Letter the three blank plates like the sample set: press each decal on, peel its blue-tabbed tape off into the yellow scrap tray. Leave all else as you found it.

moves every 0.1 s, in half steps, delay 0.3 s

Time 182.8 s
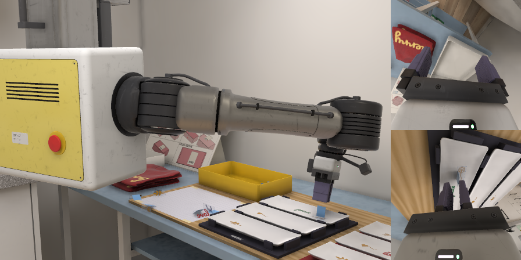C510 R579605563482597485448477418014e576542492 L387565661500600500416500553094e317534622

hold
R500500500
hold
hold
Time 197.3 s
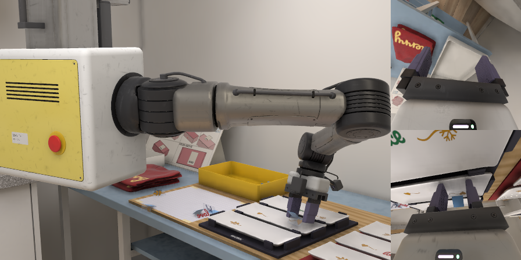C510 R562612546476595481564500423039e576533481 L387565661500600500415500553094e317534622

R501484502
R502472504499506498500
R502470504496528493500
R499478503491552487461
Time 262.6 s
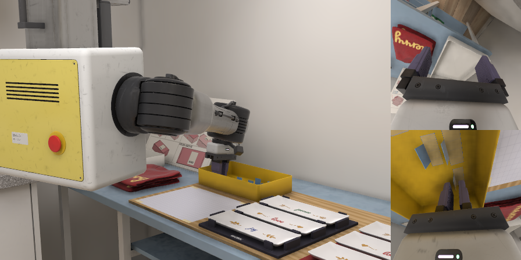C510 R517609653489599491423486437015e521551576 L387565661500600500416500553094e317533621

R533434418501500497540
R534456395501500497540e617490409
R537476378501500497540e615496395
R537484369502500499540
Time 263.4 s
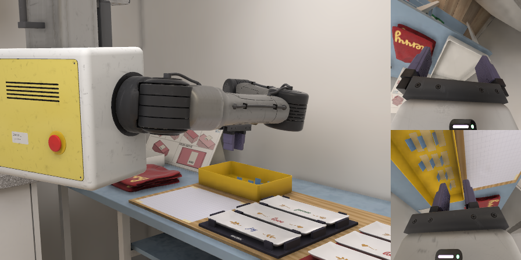C510 R529583622493600494423491437040e560543544 L387565661500600500416500553094e317533621

R538488366501500497532e550488369
R538488368501500497500
R538486368501500497500
R538484366501500497500
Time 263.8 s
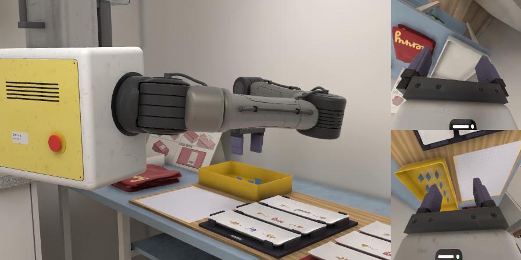C510 R536580595496600497423495437075e572541519 L387565661500600500416500553094e317533621

R537486369501500497500
R535488375501500497500
R530490395502500499500
R521492427502500499500
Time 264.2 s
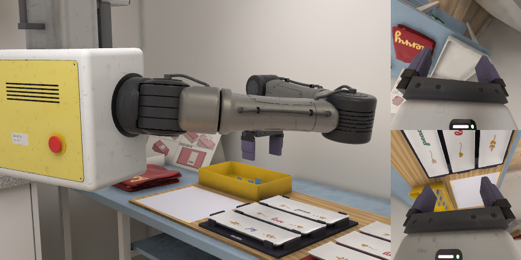C510 R543577571498600499423498437094e576539498 L387565661500600500416500553094e317534621

R513496460
R505498484
hold
hold
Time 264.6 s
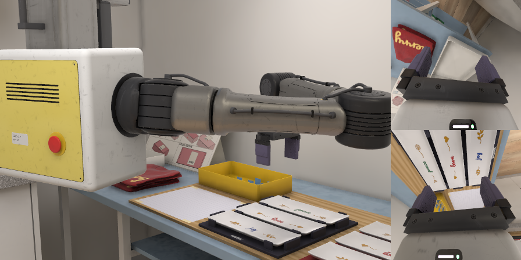C510 R549574550500600500423500437094e574536473 L387565661500600500416500553094e317534621

hold
hold
hold
hold
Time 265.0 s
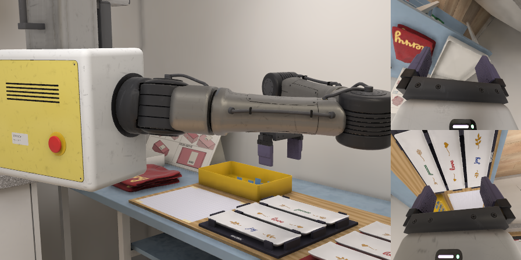C510 R549574548500600500423500437094e574536470 L387565661500600500415500553094e317534622

hold
hold
hold
hold
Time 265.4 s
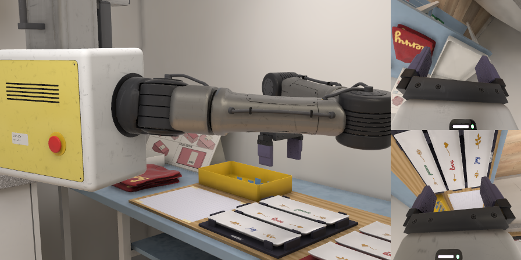C510 R549574548500600500423500437094e574536470 L387565661500600500416500553094e317534622

hold
hold
hold
hold
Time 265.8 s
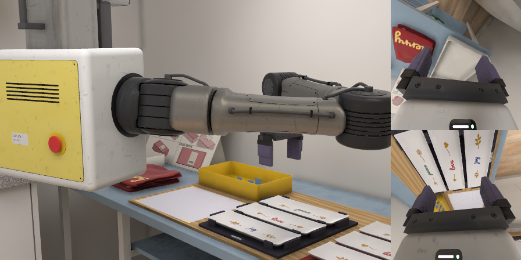C510 R549574548500600500423500437094e574536470 L387565661500600500416500553094e317534622

done
